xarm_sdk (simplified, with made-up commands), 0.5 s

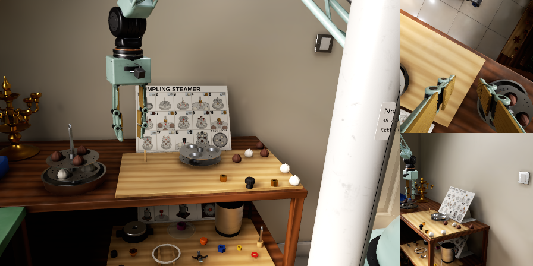R 763 451 199, 1 1 -100, -34 94 1, 54. Camera -272 401 546, 93 -16 -32, -16 -99 3
arm.set_servo_cartesian([762.6, 451.2, 198.9, 179.4, 0.6, -160.1])
arm.set_gripper_position(263)

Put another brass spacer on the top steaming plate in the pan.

arm.set_servo_cartesian([757.2, 331.7, 170.2, 180.1, 0.0, -160.1])
